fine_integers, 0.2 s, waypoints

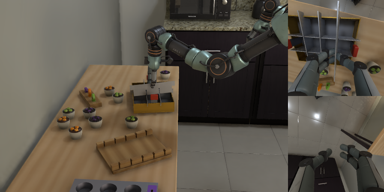R 535 -310 159, 26 14 -96, 45 86 25, 19, tips 0 -19 146, 12 18 147, -12 17 147. L 637 373 114, 11 -2 -99, -76 65 -10, 0, tips 0 6 144, 12 -7 146, -12 -7 146. Base. Camera -406 1429 756, 65 -63 -43, -70 -72 -2
53487,-31049,15911,7229,28195,2954,1946,0,-1888,14551,1152,1800,14651,-1151,1737,14653,63654,37269,11389,-12786,27656,-971,0,0,630,14429,1152,-655,14624,-1151,-678,14582,0,0,0

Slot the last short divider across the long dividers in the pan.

53462,-31069,15920,7225,28186,2955,1964,0,-1840,14566,1151,1723,14642,-1151,1747,14649,63647,37283,10331,-12925,27863,-1268,0,0,-1983,12724,1151,1788,13260,-1152,1696,13286,-1,-11,-2
